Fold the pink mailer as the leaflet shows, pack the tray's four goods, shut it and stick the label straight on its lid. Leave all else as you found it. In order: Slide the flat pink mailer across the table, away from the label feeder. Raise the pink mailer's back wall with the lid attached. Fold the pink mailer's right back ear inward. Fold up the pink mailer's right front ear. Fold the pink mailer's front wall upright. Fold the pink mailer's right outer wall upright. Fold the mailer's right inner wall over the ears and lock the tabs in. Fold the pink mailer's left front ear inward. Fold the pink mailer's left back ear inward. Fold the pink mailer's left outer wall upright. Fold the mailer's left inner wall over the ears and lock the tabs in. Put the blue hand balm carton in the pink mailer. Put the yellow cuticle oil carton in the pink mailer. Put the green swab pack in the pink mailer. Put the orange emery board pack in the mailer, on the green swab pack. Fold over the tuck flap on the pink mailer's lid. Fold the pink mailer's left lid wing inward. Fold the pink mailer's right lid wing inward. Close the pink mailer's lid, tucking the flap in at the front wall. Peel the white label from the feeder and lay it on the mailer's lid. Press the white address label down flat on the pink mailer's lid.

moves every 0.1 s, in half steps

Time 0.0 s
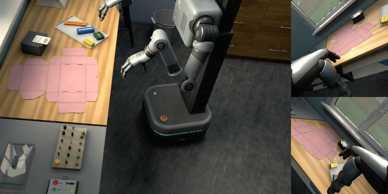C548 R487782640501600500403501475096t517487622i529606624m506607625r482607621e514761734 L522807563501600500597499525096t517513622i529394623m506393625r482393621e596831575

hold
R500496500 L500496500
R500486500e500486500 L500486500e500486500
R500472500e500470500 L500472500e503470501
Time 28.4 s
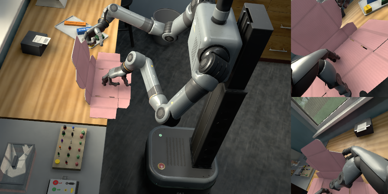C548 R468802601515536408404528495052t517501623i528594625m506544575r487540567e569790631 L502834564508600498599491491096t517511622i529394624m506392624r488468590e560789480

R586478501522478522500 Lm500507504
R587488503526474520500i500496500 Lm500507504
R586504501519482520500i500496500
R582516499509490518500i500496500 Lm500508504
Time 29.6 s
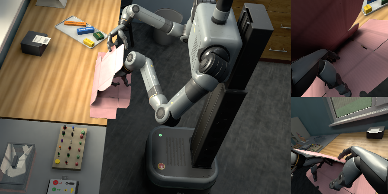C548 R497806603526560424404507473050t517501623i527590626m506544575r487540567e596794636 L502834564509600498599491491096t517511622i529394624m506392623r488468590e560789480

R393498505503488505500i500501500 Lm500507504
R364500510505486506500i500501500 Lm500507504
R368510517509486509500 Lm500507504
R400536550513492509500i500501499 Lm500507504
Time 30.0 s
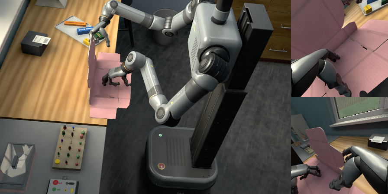C548 R471807605530565430407503463050t517501623i528591626m506543575r487540567e569787638 L502834564508600498599492491096t517511622i529394624m506392624r488468590e560789480

R436564582518498509500 Lm500507504
R452580591519496506500
R452584578517492503500 Lm500509503
R467584532512490496500 Lm500510503
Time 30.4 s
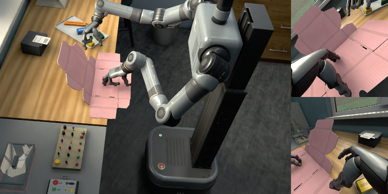C548 R462824623531573440409505459050t517501623i528592625m506543575r487540567e553776639 L502834564508600498599492491096t517511622i529394624m506392625r488468590e560789480

R489582479506486490500 Lm500512502
R503572453503486487500
R513534464504492496500 Lm500511502
R523500479507498505500
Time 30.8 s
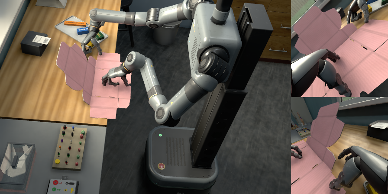C548 R464834615540573445413511452051t517501623i528592625m506543575r487540567e545772633 L501834564508600498599492491096t517511622i529394624m506393624r488468590e560789480

R531484486507502510500
R535480485505502509500 Lm500510504
R544478489506500508500 Lm500508504
R555476493506496508500 Lm500507504
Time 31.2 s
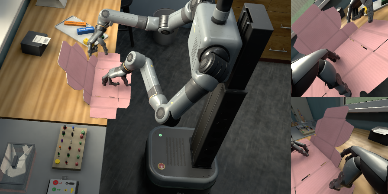C548 R473829612534579449412507453051t517501623i528592624m506543575r487540567e562784637 L502834564509600498599491491096t517511622i529394624m506393624r488468590e560789480

R556480478i500499501 Lm500507504
R550484457
R528496441496500497500
R507508434
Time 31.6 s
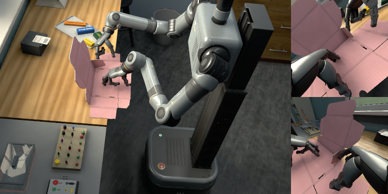C548 R483826602533579449412506453050t517501623i528591625m506543575r487540567e575790638 L502834564508600498599492491096t517511622i529394624m506391625r488468590e560789480

R473526420501498497500i500499500 Lm500510503
R451538417504496498500 L504534500500502482500m500511503
R506512468494506501500 L502532499499502471500m500512503
R586474533480524505500e627536508 L500528500498502461500m500513502
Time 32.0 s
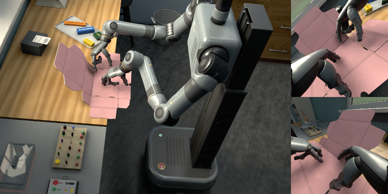C548 R483829591532578446411505455050t517501623i528590625m506543575r487540567e573792632 L501833564514599498599486491096t517511622i529394624m506395624r488468590e559788481

R616472569477534507500i500501499 L502526499495500455500
R603494571479534504500i500501500 L504526500496500453500m500507503
R587514566482534500500i500501500 L500526500498500452500m500507504
R580522569482536500500 L496528497497500450500m500507504
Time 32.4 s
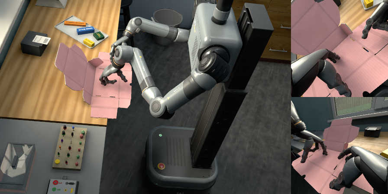C548 R504827605512570429402497480050t517501623i528592625m506543575r487540567e606796631 L499830564536593497593464492096t517511622i529394624m506398624r488468590e553786487

R583518577482538500500 L501530497495500451500e466476531
R588510581481538503500 L505532497496500453500m500503503e463470523
R573536555487528502500 L510536497498498461500i500499499m500499502e475480517
R547574521493514499500e543488487 Li500498500m500494501
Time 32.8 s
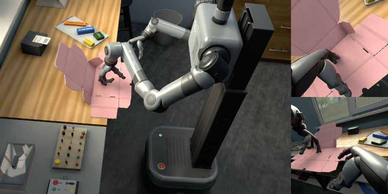C548 R521833618492562422400494505050t517501623i528592625m506543575r487540567e628793623 L497829564551586497586449494096t517511622i529393623m506401626r488468590e546780491

R521566505e520490508 Lm500486498
R506530504e507494510 L514542497m500484497
Li500503501m500484497
R494504501 Li499507503m500484497
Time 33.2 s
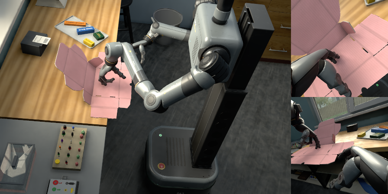C548 R523839618492561421400494506050t517501623i528592625m506543575r487540567e630792624 L498828564551586497586449494096t517511622i529391622m506399626r488468590e546780491

R493506499 Li499507503m500484497
R498534483 L512542496
R505562462e502504486 L512540496i499509503m500484497e494494505
R503532452e514492502 L512536496i499510503
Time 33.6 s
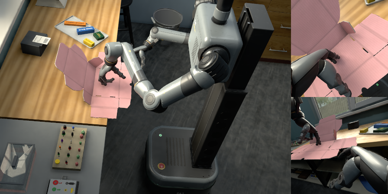C548 R524846613492561421400495506050t517501623i528592625m506543575r487540567e630792622 L497828564552586497585448494096t517511622i529392623m506399626r488468590e545779490

R495474455e525486505 Li499511504
R494438474 L512536496m500484497
R495432491 Li499509503
R496442479498496496500 Li499510504m500484497
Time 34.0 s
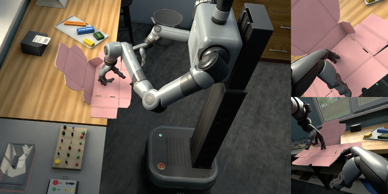C548 R524833607492561421400495506050t517501623i528592625m506543575r487540567e635789623 L497828564552585497585448494096t517511622i529392623m506398625r488468590e545779490

R495452455500494496500 Li499511504
R498470438508492494500 Li499512504m500484497
R497486432521490492500 Li499508503m500484497
R488520432537488488500 Li499506502
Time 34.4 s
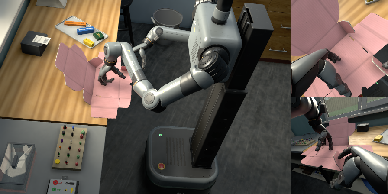C548 R524828594501570428400500499051t517501623i528592625m506543575r487540567e637789623 L497829564553585496584447494095t517511622i528403626m506397623r488468590e544778490

R479552437547488487500e462526479 L512534496i500495499m500485497
R515532472518494495500e511498486 Li501487496m500487498
R567486518478502509500e578452508 Li501488496m500489499
R582490535462506514500e589440511 Li501489496m500492500
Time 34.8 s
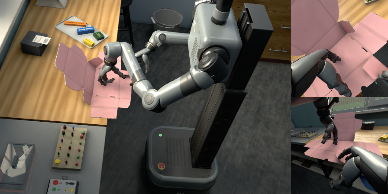C548 R532831591502572431400499496051t517501623i528592625m506543575r487540567e640787622 L498828564554584496584446494096t517511622i528401626m506395622r488468590e545778491

R564526524464506514500e555460502 Li501488496m500495501
R534568510471506510500e516488492 Li502485494m500500503
R512596501479506506500e486514485 Lm500504504
R465580502486504503500 Lm500506504
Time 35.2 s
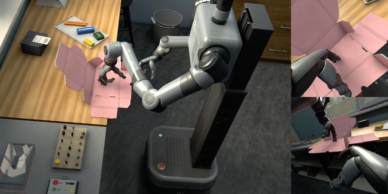C548 R539846591494557418400492502051t517501623i528592625m506543575r487540567e646783620 L498828564553584496584446493096t517511622i529399625m506397624r488468590e544778490

R418540506 Lm500506504
R435488504 Lm500502503
R486450503 Lm500494501
R509438500 Li501487495m500485498
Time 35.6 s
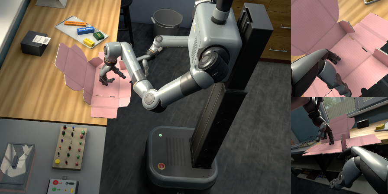C548 R530841592494556417400493502050t517501623i528591625m506543575r487540567e638788622 L498828564554584496584446494094t517511622i529399625m506403627r488468590e545779490

R499444498 Lm500484497
R481452498 Li501486494m500484497
R468456498 Li502485494m500484497
R460462500i501504499 Lm500484497
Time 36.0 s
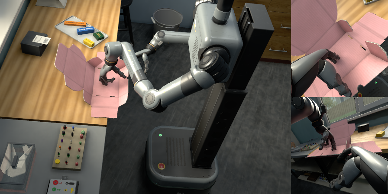C548 R527831592494556417400492502048t517501623i527587626m506543575r487540567e640786624 L499828565554584496584446494096t517511622i529394623m506398625r488468590e545779490

R455468500 L504536494496500488500m500484496
R453478499i501507499 L508542494497500499500i501495498
R453488499i501507499 L514546493499500512500i500505502m500484496
R466496499i501508499 L514544493499500507500m500487497
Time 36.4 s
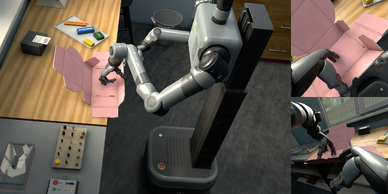C548 R519826592494556417400491502048t517501623i527587625m506543575r487540567e634789626 L500830565543590497590457493096t517511622i529391622m506393622r488468590e547780487

Ri501509499 L510540493m500491499
Ri501510499 L505536493498500487500i499507503m500497502
R491508500 Lm500501503
Ri501508499 Lm500505504
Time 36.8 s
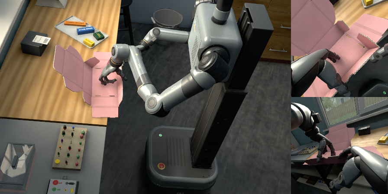C548 R518826592494556417400491502051t517500623i528592625m506543575r487540567e633790626 L499830565541591497591459493096t517511622i529395624m506396623r488468590e548781486

Li499507502m500507504
L510534493m500507504
hold
Li500505502
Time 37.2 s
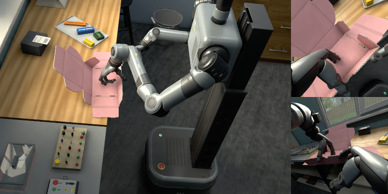C548 R518826592494556417400491502052t517500623i528593625m506543575r487540567e633790626 L498830565541591497591459493096t517511622i529399625m506399624r488468590e548781486

Lt501492501m500502503
Ri501504499 Lt502487502i500499500m500500503
Ri501503499 Lt504472503i501492498m500499502
Lt505464500i501491497m500497501
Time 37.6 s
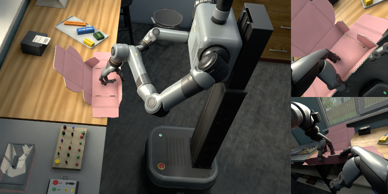C548 R518826592494556417400492502053t517501623i528596624m506543575r487540567e633790626 L499830565541591496591459493084t519498625i529398625m506397624r488468590e548781486

Ri500499500 Lt505465499m500496501
Ri500496501 Lt505466497
Lt504469493m500499502
Ri500497501 Lt504470492m500501503
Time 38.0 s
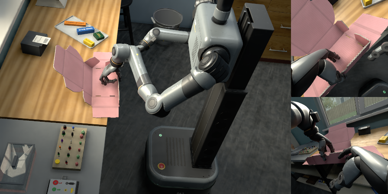C548 R518826592494556417400492502051t517501623i528593625m506543575r487540567e632790626 L500830565541591496591459492062t522472624i529394623m506393623r488468590e548781486

Lt504471492m500505504
Ri500499500
hold
hold
hold
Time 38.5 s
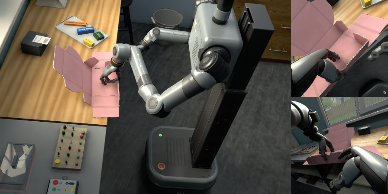C548 R519826592494556418400492502050t517501623i528592625m506543575r487540567e633790626 L501829565540592496591460492059t524467624i529394623m506390623r488468590e548781486

R501508506499506503500 L500540491498500483500
R509512513499512507500 L502540490498504483500
R511514517500514509500 L502540490498506483500
R510514515499514507500 L504540489498506483500
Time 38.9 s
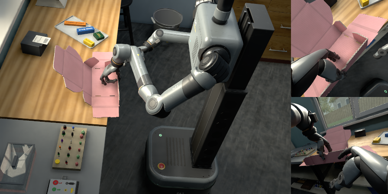C548 R521828594484555418401486510050t517501623i528592625m506543575r487540567e638788623 L501829564540592495591460489057t526466624i529394623m506390623r488468590e548781485

R510514515497514508500 L504540489498508483500
R510514515498514510500 L504540489498508483500
R510514515500514509500 L505540488498508483500
R509512513499514507500e523488484 L505540488498506483500
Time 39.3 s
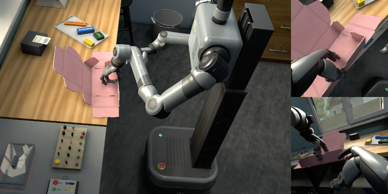C548 R524830598471553420404479521050t517501623i528592625m506543575r487540567e643786617 L501829564539592492590460483055t528463623i529394623m506390623r488468590e548781484

R503508510e513490495 L504540489498504483500
R497506504e504496500
hold
hold
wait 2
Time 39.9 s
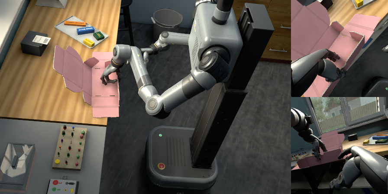C548 R525830598469553421405478523050t517501623i528592625m506543575r487540567e645785617 L501829564539592492590460482054t528463623i529394623m506390623r488468590e548781484

R491504500
R487506502
hold
hold
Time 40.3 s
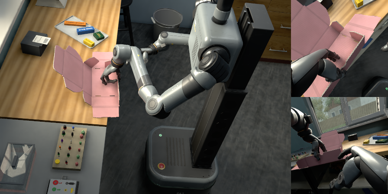C548 R524831598469553421405478523050t517501623i528592625m506543575r487540567e644785617 L501829564539592492590460482054t528463623i529394623m506390623r488468590e548781484

R493504499
hold
R494504501
R478496536511492495500
R456484585525478487500
R439476614532468484500
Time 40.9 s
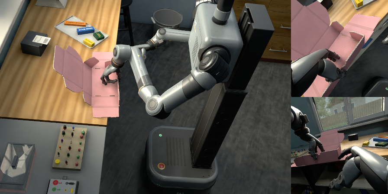C548 R521829607477561424403480514050t517501623i528592625m506543575r487540567e639786626 L501829563539592492590460482054t528462623i529394623m506390623r488468590e548781484

R432474619536466482500 L502540490495500482500
R412480583537474481500
R387490530537484479500
R373500492535490480500
